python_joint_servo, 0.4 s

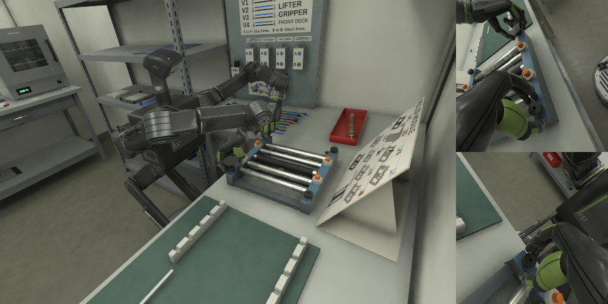R joints 118 9 -113 73 -38 114 34, 415 -77 73, 0 0 -100, -91 -41 0, 33, tips 15 22 125, 24 71 126, 7 71 126, -10 41 64, -22 40 58. L joints 129 59 -117 106 135 -65 -46, 415 199 73, 0 1 -100, -13 99 1, 33, tips 15 -22 125, 24 -71 125, 6 -71 125, -10 -41 64, -22 -39 58. Torso joints 254. Base. Camera 838 -599 552, -54 66 -52, 81 58 -11
right.servo_j([2.068, 0.163, -1.979, 1.266, -0.660, 1.993, 0.598])
right.gripper.move(0.033)
right.move_thumb(0.015, 0.022, 0.125)
right.move_index(0.024, 0.071, 0.126)
right.move_middle(0.007, 0.071, 0.126)
right.move_ring(-0.010, 0.041, 0.064)
right.move_little(-0.022, 0.040, 0.058)
left.servo_j([2.247, 1.036, -2.048, 1.845, 2.357, -1.128, -0.801])
left.gripper.move(0.033)
left.move_thumb(0.015, -0.022, 0.125)
left.move_index(0.024, -0.071, 0.125)
left.move_middle(0.006, -0.071, 0.125)
left.move_ring(-0.010, -0.041, 0.064)
left.move_little(-0.022, -0.039, 0.058)
torso.move(0.254)
base.move(0.000, 0.000, 0.000)

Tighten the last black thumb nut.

right.servo_j([2.216, 0.087, -2.033, 1.500, -0.963, 1.951, -0.135])
right.move_middle(0.007, 0.070, 0.126)
right.move_ring(-0.010, 0.041, 0.066)
right.move_little(-0.021, 0.040, 0.059)
left.servo_j([2.525, 1.072, -2.278, 2.112, 1.920, -0.880, 0.140])
left.gripper.move(0.034)
left.move_thumb(0.015, -0.022, 0.124)
left.move_ring(-0.010, -0.040, 0.066)
left.move_little(-0.022, -0.039, 0.059)
